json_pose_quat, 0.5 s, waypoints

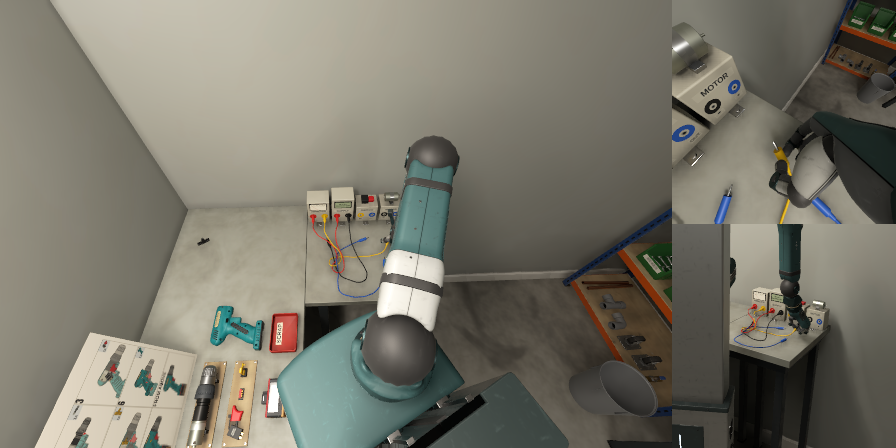R 446 -320 29, 54 29 -79, -26 -83 -49, 1, tips 18 34 106, 18 57 108, 7 45 63. Base. Camera 6 138 950, 53 -28 -80, -47 -88 0
{"arm": {"position": [0.446, -0.320, 0.029], "rotation": [0.212, -0.924, 0.198, -0.248], "gripper": 0.001, "thumb": [0.018, 0.034, 0.106], "index": [0.018, 0.057, 0.108], "middle": [0.007, 0.045, 0.063]}, "base": [0.000, 0.000, 0.000]}

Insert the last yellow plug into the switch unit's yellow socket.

{"arm": {"position": [0.461, -0.325, 0.016], "rotation": [0.045, -0.952, -0.064, -0.296], "gripper": 0.000, "thumb": [0.018, 0.040, 0.104], "index": [0.019, 0.052, 0.105]}, "base": [0.000, 0.000, 0.001]}
